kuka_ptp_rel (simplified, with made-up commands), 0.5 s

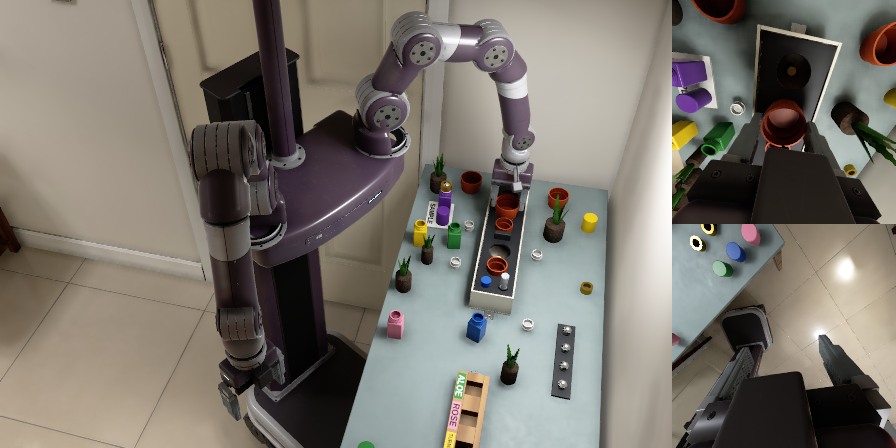R joints 42 22 19 117 0 22 -42, 299 -404 1054, 0 0 -100, 0 -100 0, 94. L joints 56 27 63 75 1 14 62, 248 465 900, 0 0 -100, 87 49 0, 60. Torso joints 849. Base. Camera 954 -762 2210, -53 47 -71, 70 71 -5

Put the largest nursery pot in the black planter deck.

L: PTP_REL {A1 -0.03, A2 2.52, A3 0.16, A4 -1.66, A5 0.07, A6 -1.01, A7 -0.04}
L: GRIP(57.3)
